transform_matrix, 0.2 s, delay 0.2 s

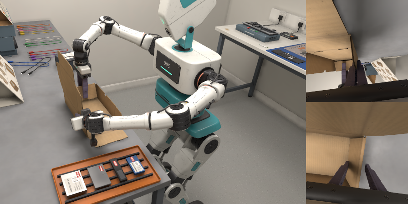R 487 -243 919, 0 0 -100, 0 -100 0, 57. L 582 -28 939, -1 -90 -44, 100 1 -4, 3. Base. Camera 887 1014 1708, -47 -70 -54, -85 51 8
right matrix: 1.000 -0.001 0.003 0.487 -0.001 -1.000 -0.001 -0.243 0.003 0.001 -1.000 0.919; gripper: 0.057
left matrix: -0.040 0.999 -0.014 0.582 0.440 0.005 -0.898 -0.028 -0.897 -0.042 -0.440 0.939; gripper: 0.003
base: 0.000 0.000 0.000

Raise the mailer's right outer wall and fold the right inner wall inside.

right matrix: 1.000 0.000 0.003 0.488 0.000 -1.000 0.001 -0.242 0.003 -0.001 -1.000 0.907
left matrix: -0.033 0.999 -0.014 0.582 0.440 0.002 -0.898 -0.028 -0.897 -0.036 -0.440 0.938; gripper: 0.000
